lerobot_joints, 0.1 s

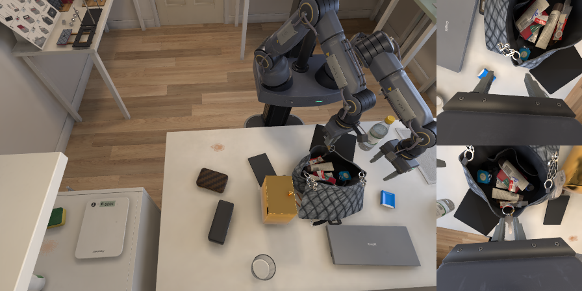R joints -44 45 -25 86 -2 61 5, 478 -13 960, -1 -1 -100, 35 -94 0, 17. L joints -38 68 -71 72 -130 -73 81, 588 162 921, 3 -10 -99, -96 -28 0, 68. Torso joints 504. Base. Camera 962 -458 1746, -52 1 -85, 4 100 -1
{"right_j1.pos": -44.0, "right_j2.pos": 44.7, "right_j3.pos": -24.6, "right_j4.pos": 86.0, "right_j5.pos": -1.6, "right_j6.pos": 61.0, "right_j7.pos": 5.3, "right_grip.pos": 16, "left_j1.pos": -37.6, "left_j2.pos": 67.6, "left_j3.pos": -71.2, "left_j4.pos": 71.6, "left_j5.pos": -129.9, "left_j6.pos": -72.8, "left_j7.pos": 80.8, "left_grip.pos": 62, "t1.pos": 504.5, "forward.pos": 0.0, "left.pos": 0.0, "turn_left.pos": 0.0}

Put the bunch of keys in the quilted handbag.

{"right_j1.pos": -43.1, "right_j2.pos": 47.1, "right_j3.pos": -24.0, "right_j4.pos": 81.9, "right_j5.pos": -1.1, "right_j6.pos": 62.2, "right_j7.pos": 5.2, "right_grip.pos": 14, "left_j1.pos": -31.2, "left_j2.pos": 72.9, "left_j3.pos": -74.3, "left_j4.pos": 65.1, "left_j5.pos": -126.6, "left_j6.pos": -73.1, "left_j7.pos": 99.3, "left_grip.pos": 62, "t1.pos": 504.4, "forward.pos": 0.0, "left.pos": 0.1, "turn_left.pos": 0.0}
